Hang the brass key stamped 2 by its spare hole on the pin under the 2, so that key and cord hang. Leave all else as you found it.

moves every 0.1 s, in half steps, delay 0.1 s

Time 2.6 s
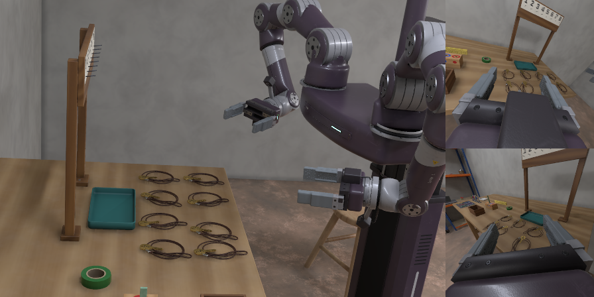C521 R526643684437507422422490562094e545581762 L557640577403507523522486597094e614571540

hold
R499500495503500495500
R499504486505498487500
R496506475509496480500
R496508467514494476500
R496510463519490476500
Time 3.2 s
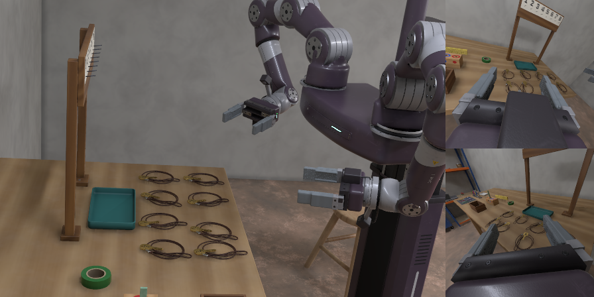C521 R526645680441518422420496560094e541578758 L557640577403507523522486597094e614571540

R496510463523486476500
R498508464525484480500e439430409
R499508462527484486500
R499508462529484489500
R498508464532482493500
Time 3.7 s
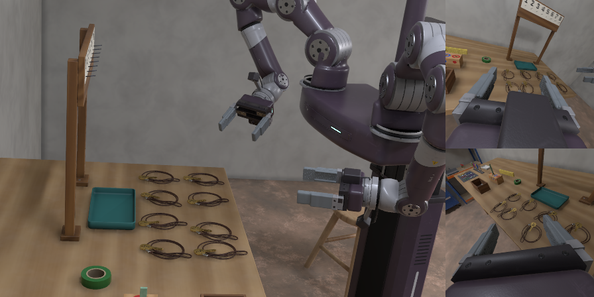C521 R525648670457546422412499548094e524562737 L557640576403507523522486597094e614571540

R497508461533482496500
R496510459533482499460 L502498501
R494510455534484501460
R491510451534488501460
R489512443535492504462
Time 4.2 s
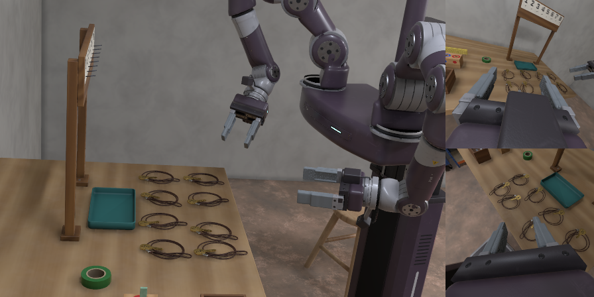C521 R524651659470570435406489531045e518547703 L557640576403507523522486597094e614571541

R487514435534498508500
R486516429532506509500
R483516425526514511500
R484518428520524509500
R484518433514532508500
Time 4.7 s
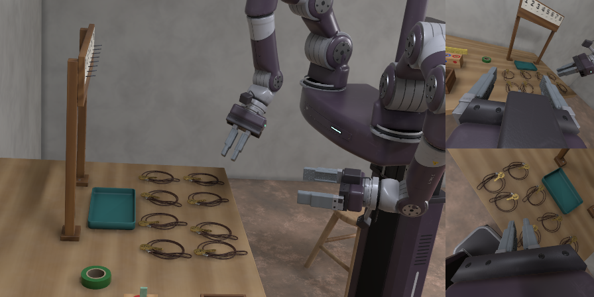C521 R520656641463583459408473530017e531540663 L557640576403507523522486597094e614571541

R485520443506536506500 L501498503
R485520450501536503500
R487520458497538501500
R489520463496538500500
R490520469494538499500
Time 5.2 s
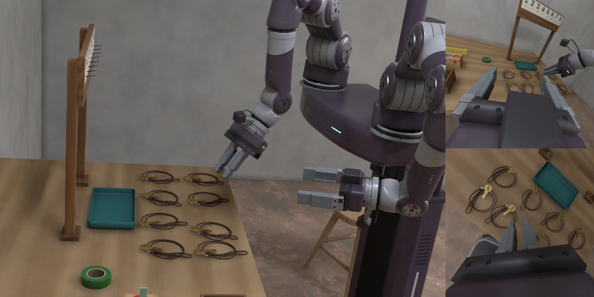C521 R516662627449583477424469557017e545544643 L557640576403507523522486597094e614571541

R491520472490536497500
R492520474488536497500
R491522479489536496500
R493522480489534496500
R492522482487534495500
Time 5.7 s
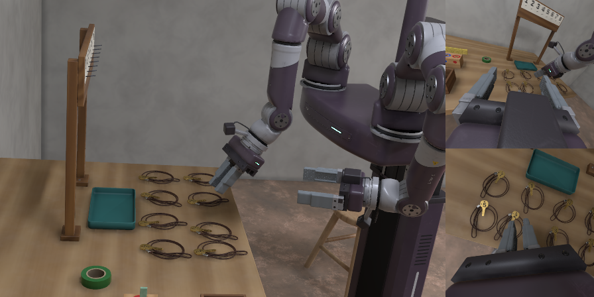C521 R513668619446583488447477582017e549551635 L557640576403507523522486597094e614571541

R493524484488534493500
R495524488488536493500
R496524491488536493500
R495526493486534492500
R495526497486532492500
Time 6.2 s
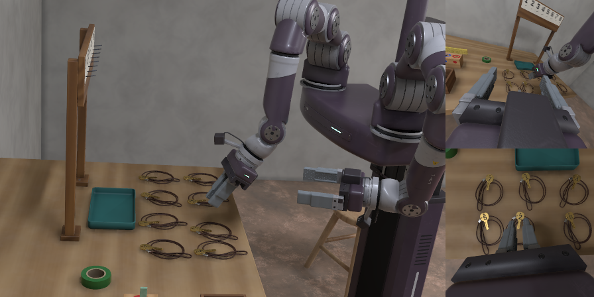C521 R511675615448586497477490597017e549557631 L557640576403507523522486597094e614571541

R498526499489532491500
R498522499491528492500
R498516499490522494500
R499510502493514496500
hold
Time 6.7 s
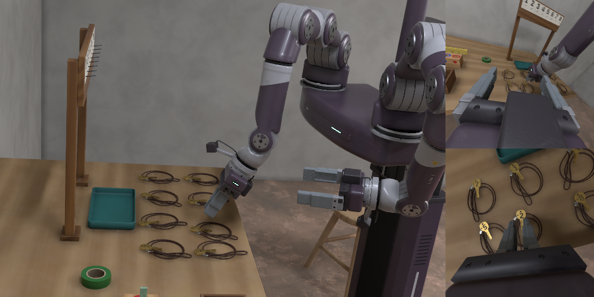C521 R510682614454589501502500600017e546563629 L557640576403507523522486597094e614571541

R501498503500502500500
hold
hold
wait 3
R501498505
hold
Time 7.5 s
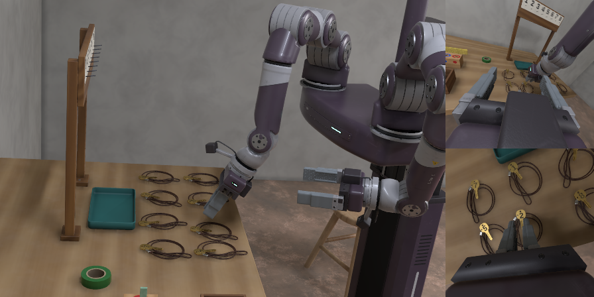C521 R510682614454589502504500600017e546563629 L557640576403507523522486597094e614571541

R502498504
hold
hold
R495510504
R490522506
R488532505
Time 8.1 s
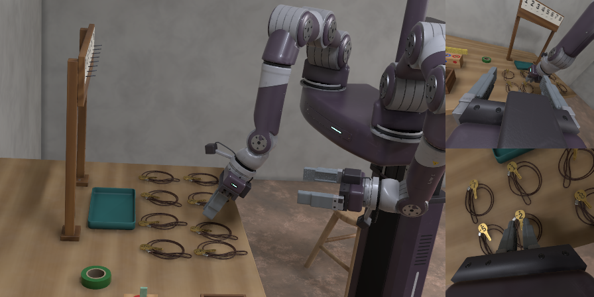C521 R510683614454589502504500600017e546564629 L557640576403507523522486597094e614571541

R489534503
R491530504
R495526504
R498518503
R499512502
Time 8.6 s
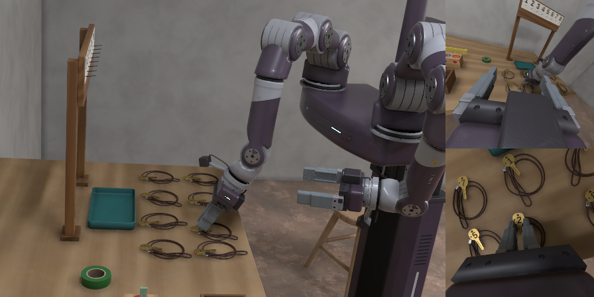C521 R507692615454589502504499600017e543573629 L557640576403507523522486597094e614571541

hold
hold
R501502503
hold
R501500503500500500494
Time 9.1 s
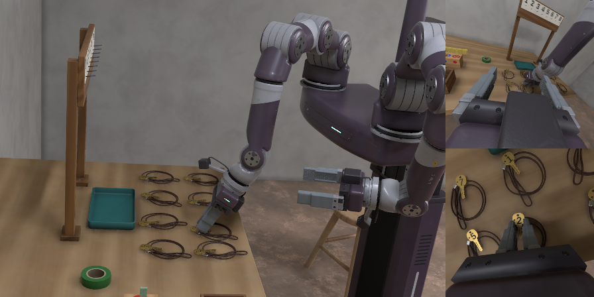C521 R507693615454589502504500600017e542574628 L557640576403507523522486597094e614571541

hold
R501502503500500500495
R502502504500500500497
R502500504500500500497
R502502504501500498497
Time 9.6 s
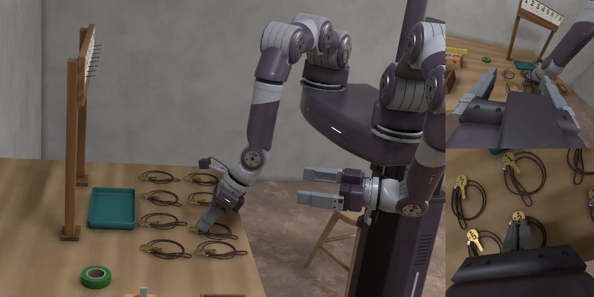C521 R507693614454589502504500600008e542574628 L557640576403507523522486597094e614571541

hold
hold
R501482505504494505500
R502460508507486511500
R503438506511480518500
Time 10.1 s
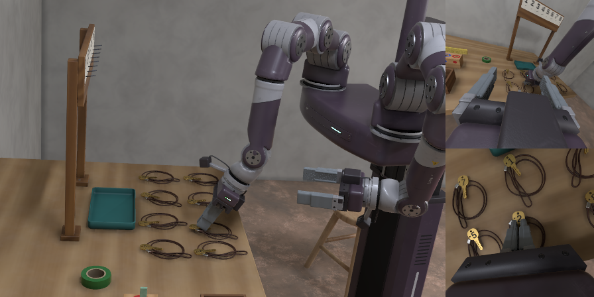C521 R507690615452588502501498600007e543573628 L557640576403507523522486597094e614571541

R503424506511476520500
R500414507512474523500
R499410506512474523500
R498408508511474525500
R498406508510474527500
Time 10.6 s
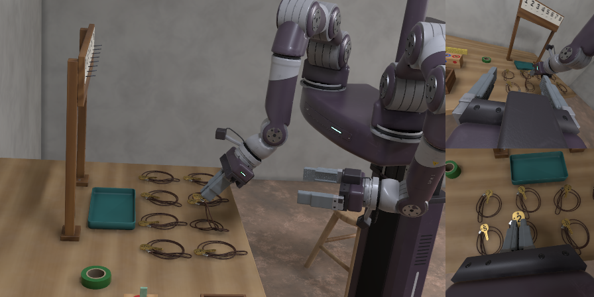C521 R507669616436577497479486597007e550558630 L557640576403507523522486597094e614571541

R498404508509474528500
R496400507506474529500
R494398506503476530500
R493396505502478532500
R488394505501478533500
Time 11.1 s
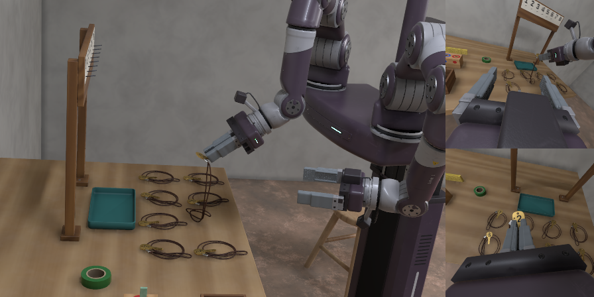C521 R506643617421559483461474588007e556542638 L557640576403507523522486597094e614571541

R486392504499480534500
R482392503496484535500
R476394502493486535500e500464532 Le499500502
R468396500491488536500
R458402496490492538500
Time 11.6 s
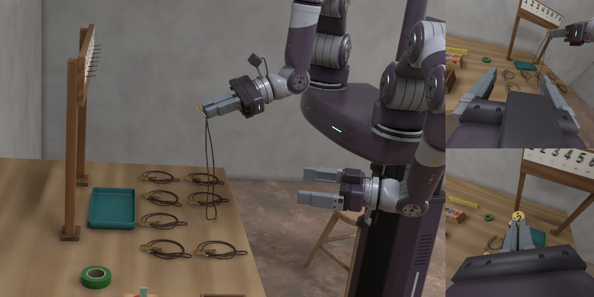C521 R501615617411533467456464582007e559530648 L557640576403507523522486597094e614571541

R446416497489496540500
R434426494489500540500
R420444490490502538500
R411464490488504537500
R408484491490506538500
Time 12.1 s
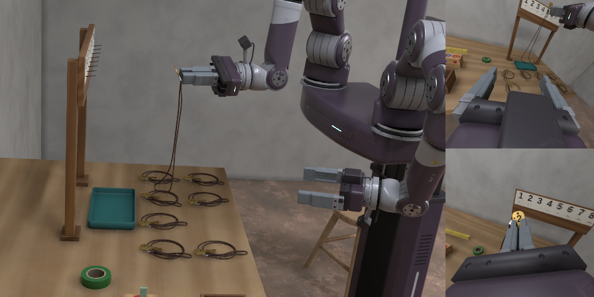C521 R483597614407499464467458585007e551531652 L557640576403507523522486597094e614571541

R412498493492506534500
R427506494492504530500
R446506497493502524500
R471504502496502514500
hold
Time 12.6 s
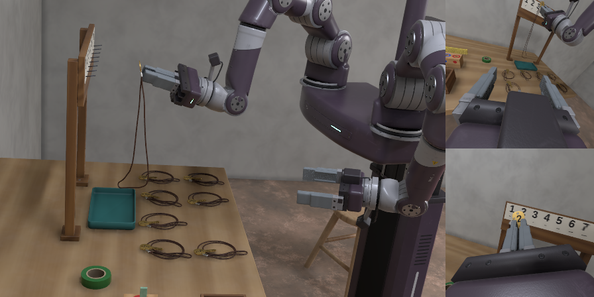C521 R463598611409472468482458589007e535549647 L557640576403508523522486597094e614571541

hold
hold
hold
R499498502
hold
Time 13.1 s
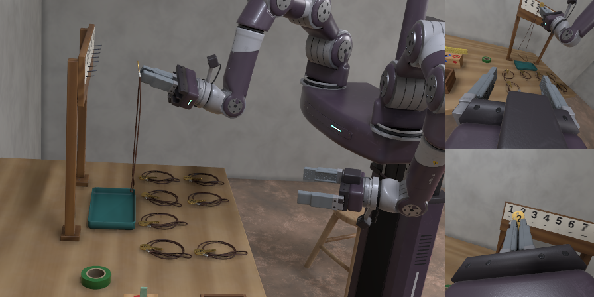C521 R463598611410471468482458589007e533550647 L557640576403507523522486597094e614571541

hold
hold
hold
hold
hold
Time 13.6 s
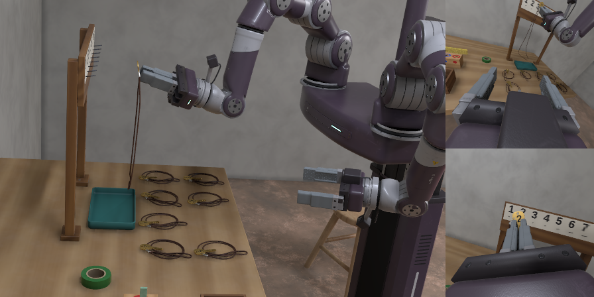C521 R463598611410471468482458589007e533550647 L557640576403507523522486597094e614571541

hold
hold
hold
hold
hold
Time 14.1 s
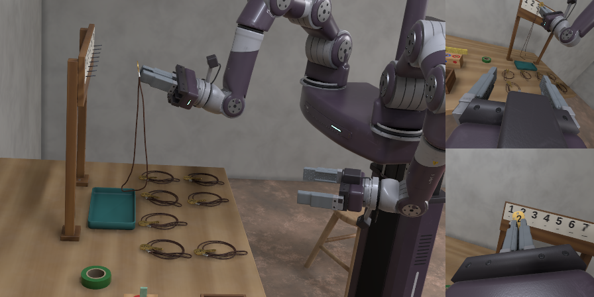C521 R463598611410471468482458589007e533550647 L557640576403507523522486597094e614571541

hold
hold
hold
hold
hold
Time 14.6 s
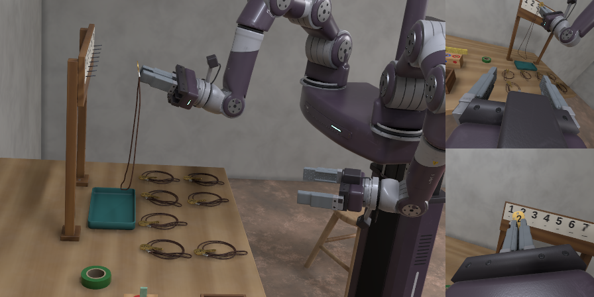C521 R463598611410471468482458589007e533550647 L557640576403507523522486597094e614571541

hold
hold
hold
hold
hold
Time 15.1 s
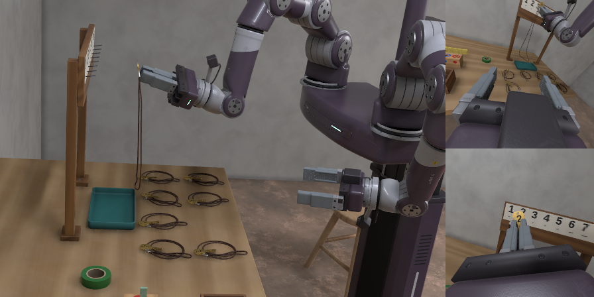C521 R463598611410471468482458589007e533550647 L557640576403507523522486597094e614571541

hold
hold
hold
hold
hold
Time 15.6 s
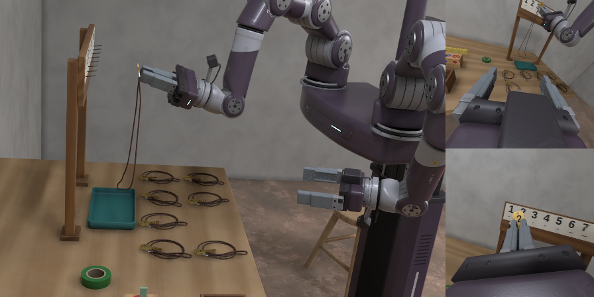C521 R463598611410471468482458589007e533550647 L557640576403507523522486597094e614571541

hold
hold
hold
hold
hold
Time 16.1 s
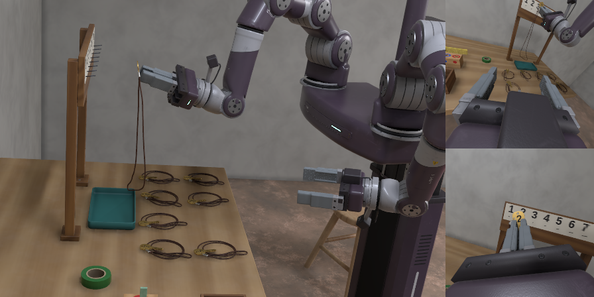C521 R463598611410471468482458589007e533550647 L557640576403507523522486597094e614571541

hold
hold
hold
hold
hold
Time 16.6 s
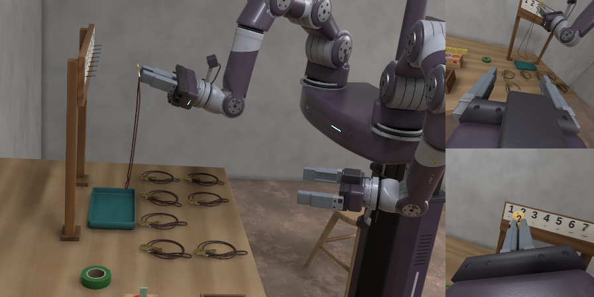C521 R463598611410471468482458589007e533550647 L557640576403507523522486597094e614571541

hold
hold
hold
hold
hold
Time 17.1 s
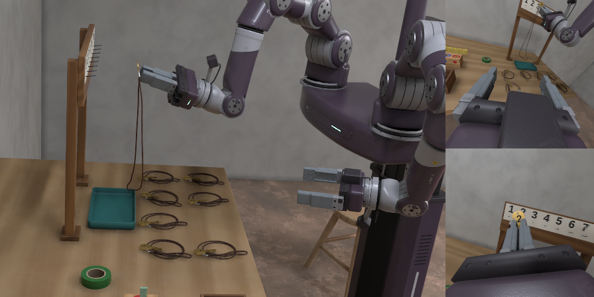C521 R463598611410471468482458589007e533550647 L557640576403507523522486597094e614571541

hold
hold
hold
hold
hold
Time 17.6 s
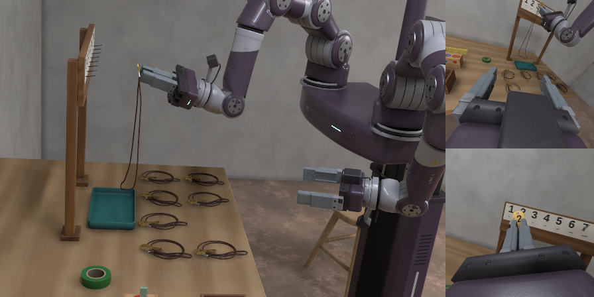C521 R463598611410471468482458589007e533550647 L557640576403507523522486597094e614571541

hold
hold
hold
hold
hold
